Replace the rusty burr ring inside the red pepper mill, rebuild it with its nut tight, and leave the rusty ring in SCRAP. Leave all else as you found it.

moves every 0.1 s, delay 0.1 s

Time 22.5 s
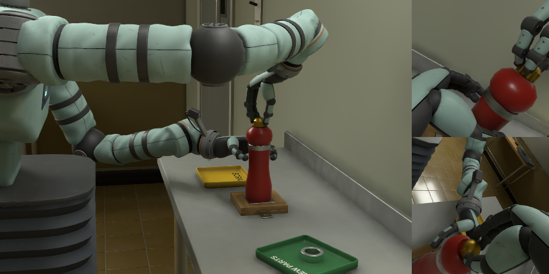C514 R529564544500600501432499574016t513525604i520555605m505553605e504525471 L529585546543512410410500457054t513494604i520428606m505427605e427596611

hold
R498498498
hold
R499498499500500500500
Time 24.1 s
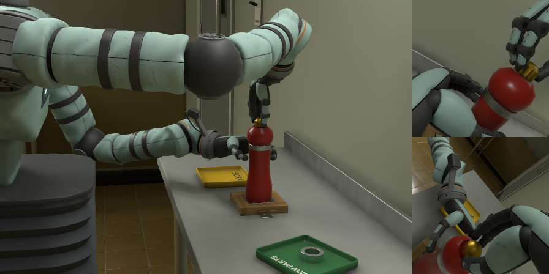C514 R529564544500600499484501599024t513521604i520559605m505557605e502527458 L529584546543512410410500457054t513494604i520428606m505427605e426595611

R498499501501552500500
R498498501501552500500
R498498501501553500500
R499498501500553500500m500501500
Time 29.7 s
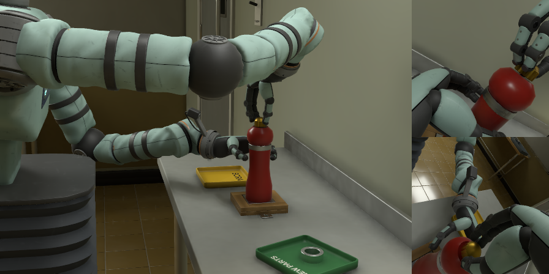C514 R529564544500600499457501590024t513521604i520558605m505557606e503529464 L529585546543512410410500457054t513494604i520428606m505427605e426595611

R499499500501553500500m500501500
R498498501501553500500m500502500
R498498500501553500500m500501500
R499498500501553500500
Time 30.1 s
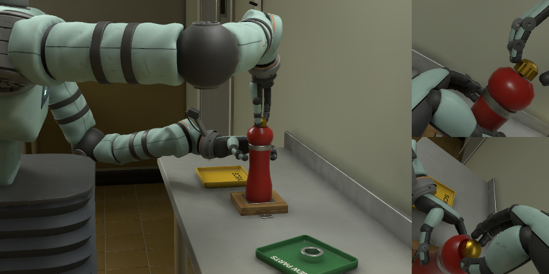C514 R529564544500600499536501593027t514520604i520560605m505559605e501522452 L529585546543512410410500457054t513494604i520428606m505427605e426595611

R499498501501553500500t499500500
R499498501500553500500t499499500
R500498500500553500500
R500498500499553499500
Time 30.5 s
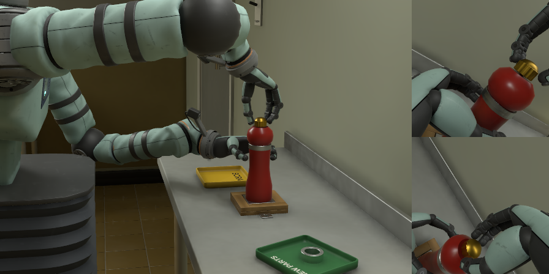C514 R529564544499600500592501539027t513520604i520560605m505560605e502511461 L529585546543512410410500457054t513494604i520428606m505427605e426595611

R499499500499553500500
R498498500499553500500
R498498500499553500500
R497499500499553501500e475469563
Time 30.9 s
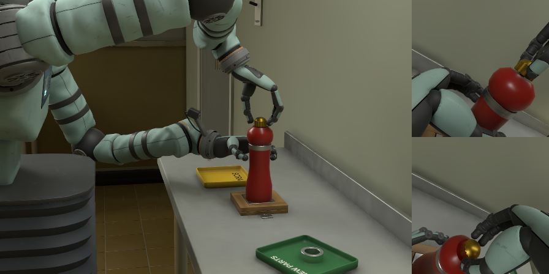C514 R529565544500600501592501460028t513519604i520560605m505560605e500500481 L529585546543512410410500457054t513494604i520428606m505427605e426595611

R498498500499539500500e472470553 Le504498504
R500494501500518499500
R499496500
hold
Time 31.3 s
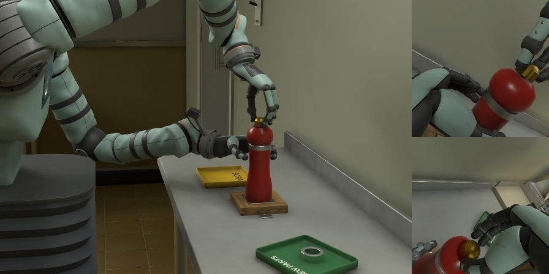C514 R529564545500600500557500418028t513519604i520560605m505560605e491489500 L529584547543512410410500457054t513494604i520428606m505427605e427595612

hold
hold
R499498500500499500500t500503500i500496500m500497500
Rt500505500i500495500m500496500
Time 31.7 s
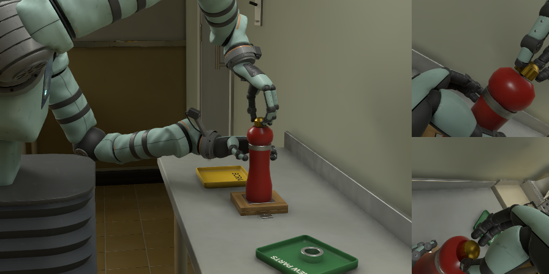C514 R529564544500600500557500418028t513519604i520560605m505560605e491490500 L529585546543512410410500457054t513494604i520428606m505427605e427595612

R499499499500499500500i500495500m500496500
R499499499500498500500t500504500i500494500m500495500
R499499499500496500500t500499500i500499500m500495500
R498498499500492500500t500502500i499498500m500499500
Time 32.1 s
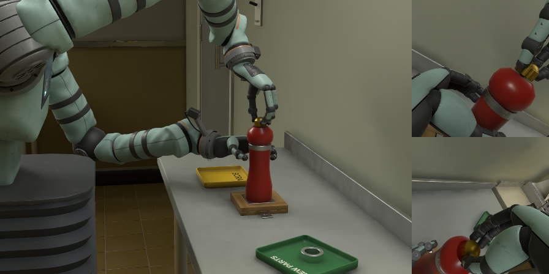C514 R529564545500600500559500419020t513523605i521555606m505555605e491490500 L529584546543512410410500457054t513494604i520428606m505427605e427595612

R498498499500479500500t500509498i499496499m500498499
R499498499500465500500t500513497i499494498m500497498
R499498499501456500500t500511497i499493498m500496498
R499498498501451500500t500512497m500495498
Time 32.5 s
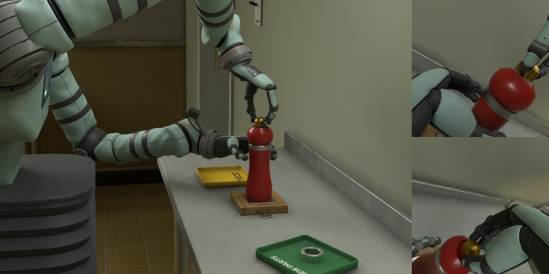C514 R529564545500600499581500441018t514524604i520555606m505555605e494489492 L529585546543512410410500457054t513494604i520428606m505427605e427595612

R499498498501449500500t500513496i499492498m500494498
R499498499501449500500t500514495i499491497m500493497
R499498499500449500500
R499498499500448500500
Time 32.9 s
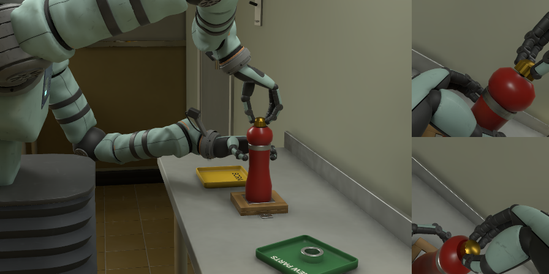C514 R529564545500600500599500514017t514525604i521554606m506555605e499497470 L529585546543512410410500457054t513494604i520428606m505427605e427595612

R499498499501448500500e499521464
R499498499501449500500
R500498500501449500500
R500498500501449501500
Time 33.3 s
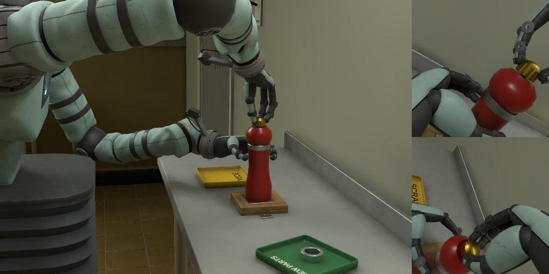C514 R529564544500600499560500580017t513524604i521554605m506554605e500506454 L529584546543512410410500457054t513494604i520428606m505427605e427595612

R500498500500449501500
R499498501500448501500
R499498501501448501500
R498498501501448500500
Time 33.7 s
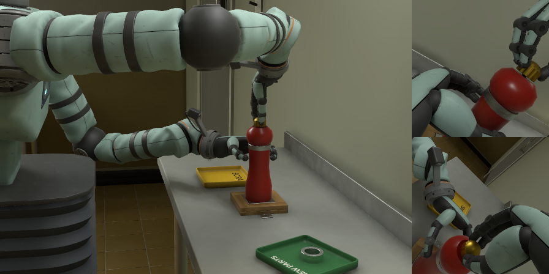C514 R529564544500600499486501599017t513524604i521553605m506554605e502519457 L529585546543512410410500457054t513494604i520428606m505427605e427595612

R498497501500448499500e504515552
R498497500500452499500e501515555
R498498500500470500500
hold
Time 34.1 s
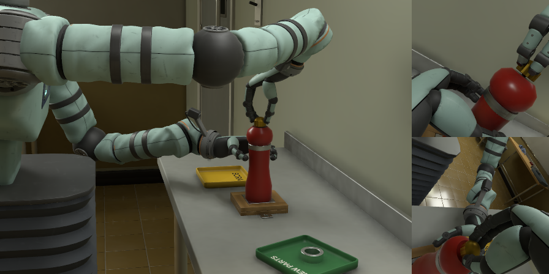C514 R529564544500600501421499561017t513524604i521553605m506554605e504527476 L529585546543512410410500457054t513494604i520428606m505427605e427595612

hold
R498497498499500499500
hold
R499498500
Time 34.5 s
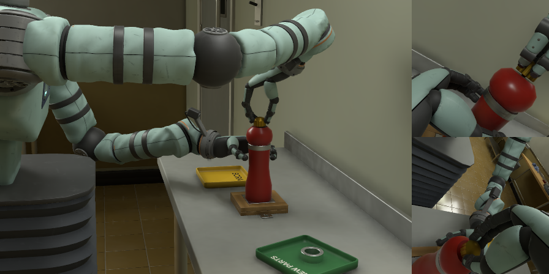C514 R529564544500600501416500554017t513524604i521553605m506554605e503527480 L529584546543512410410500457054t513494604i520428606m505427605e427595612

Rt500510497i499495498m499496498
R498498500500502500500t500503500i500499500m500499500
R498498499500507500500t500499500i500501500m500501500
R498498499500519500500t500499500i500501500m501501500
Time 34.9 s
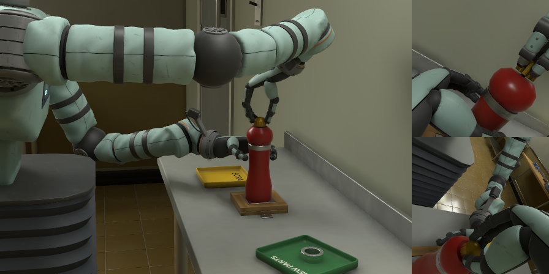C514 R529564545500600500416500555018t513524604i521554605m505555605e503527480 L529585546543512410410500457054t513494604i520428606m505427605e427595612

R499498498500533500500t500498500i500502500m500502500
R499498498500543500500t501498500i500503500m500502500
R499499498500550500500i500503500m500503500
R499499499501553500500
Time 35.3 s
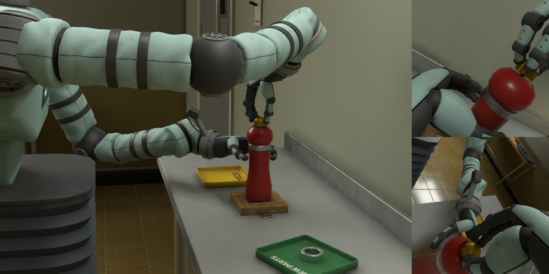C514 R529564545500600499449501586023t513521604i521556605m506557605e503528466 L529585546543512410410500457054t513494604i520428606m505427605e427595612

R499499500501553500500m500501500e494490469
R499499500501553500500i500502500
R498499500500552500500
R498499500500552500500
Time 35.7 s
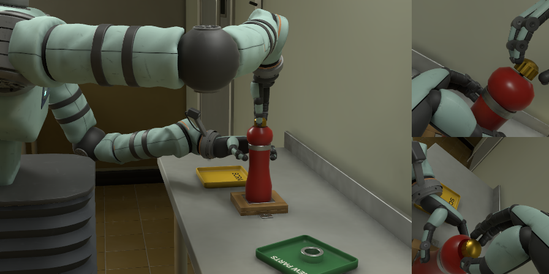C514 R529564544500600499527501596026t513520604i521559605m506559605e501523453 L529585546543512410410500457054t513494604i520428606m505427605e427595612

R499498501501553500500t499499500i499500500
R499498501501553500500
R499498501500553499500
R499498500499553499500
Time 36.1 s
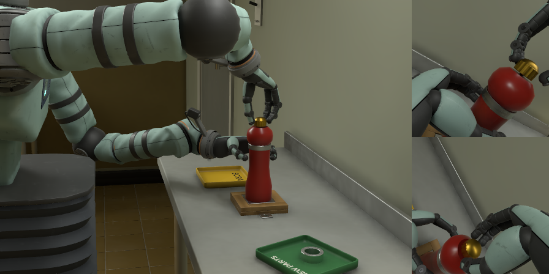C514 R529564544499600500588501548027t513520604i520559605m506559605e502513459 L529584546543512410410500457054t513494604i520428606m505427605e427595612

R499498500499553500500m500501500
R499498500499553500500
R499498500499553500500
R498499500499553500500e482475556 Le502499500
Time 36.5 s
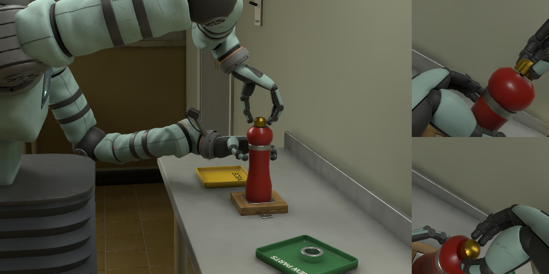C514 R529564544500600501595500470028t513519604i520559605m506560605e501501479 L529585546543512410410500457054t513494604i520428606m505427605e427595612

R498499500499548500500e471467559
R499496500500529500500
Re492494514
R499499498500501500500
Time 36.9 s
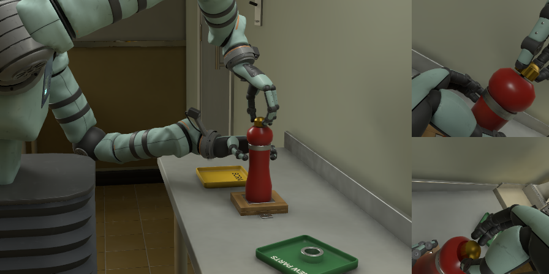C514 R529564545500600500558500418028t513519604i520559605m506560605e492490500 L529584547543512410410500457054t513494604i520428606m505427605e427595612

hold
Rt500503500i500497500m500497500
R498498500500499500500t500505500i500495500m500495500
R498498500i500495500
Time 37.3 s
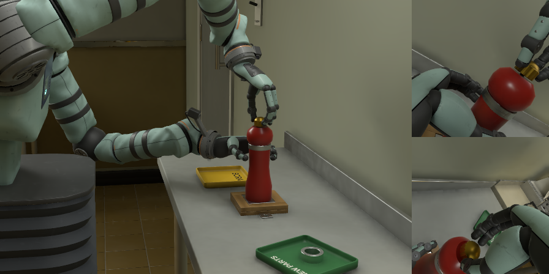C514 R529564544500600500557500418027t513520604i520559605m506559605e491489501 L529585546543512410410500457054t513494604i520428606m505427605e427595612

R499498499500499500500t500504500i500495500m500495500
R499499499500498500500t500499500i500499500m500495500
R499499499500496500500m500495500
R499498499500491500500t500505499i499497499m500499499
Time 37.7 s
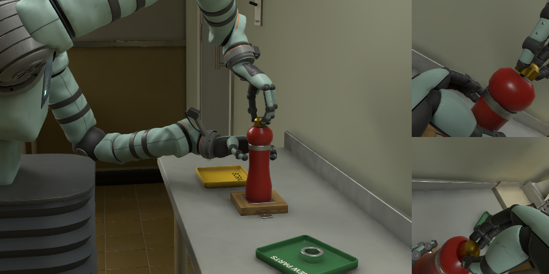C514 R529564545500600500558500419020t513522605i520555606m506554605e491489500 L529584546543512410410500457054t513494604i520428606m505427605e427595612

R499498499500477500500t501512497i499494498m499498498
R499498499500464500500t501514496i499493498m499497498
R499498499501455500500t500512497
R499497499501450500500t500512497i499492498m500495498
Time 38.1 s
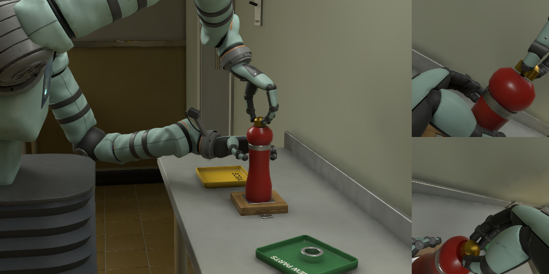C514 R529564545500600500582500443017t513524604i520554605m505553605e494489492 L529585546543512410410500457054t513494604i520428606m505427605e427595612

R499497498500449500500t501514496i499491498m500494498
R499498499500449500500t501515495i499490497
R499498500501449500500
R499498499501449500500
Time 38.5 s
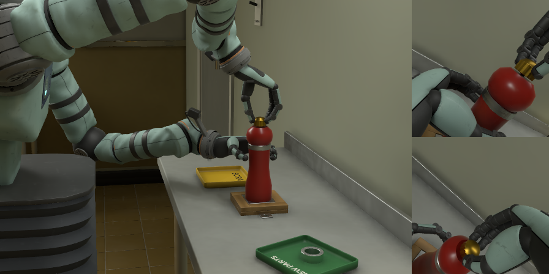C514 R529564545500600499599500516017t513524604i520554606m505553605e499496470 L529585546543512410410500457054t513494604i520428606m505427605e427595612

R499498499500448501500
R499498499500448501500
R499498500501449500500
R500498500501449500500
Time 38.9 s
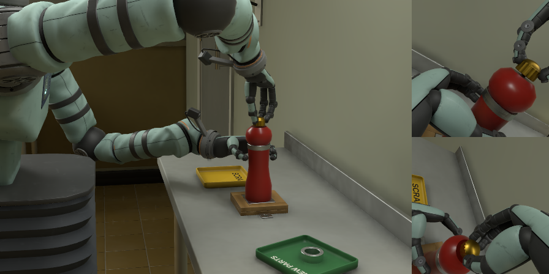C514 R529564544500600499558501581016t512524604i521554605m505553605e500507454 L529584546543512410410500457054t513494604i520428606m505427605e427595612

R500498500501449501500
R499498500500448501500
R498498501500448500500
R498498501500448500500
